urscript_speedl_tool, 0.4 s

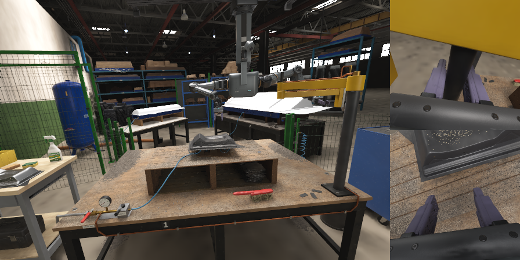R 214 295 1587, -8 80 -59, -99 -1 12, 60. L 1186 188 1498, -4 23 -97, -100 0 4, 30. Base. Camera 1507, -2 24 97, 100 6 0

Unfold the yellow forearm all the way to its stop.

speedl(in_tool([0.000, 0.000, 0.000, 0.00, 0.00, 0.00]), a=5) # right
rq_move(92) # right
speedl(in_tool([-0.004, -0.001, -0.020, 0.05, -0.02, -0.01]), a=5) # left
rq_move(254) # left
set_base([0.000, 0.000, 0.000])
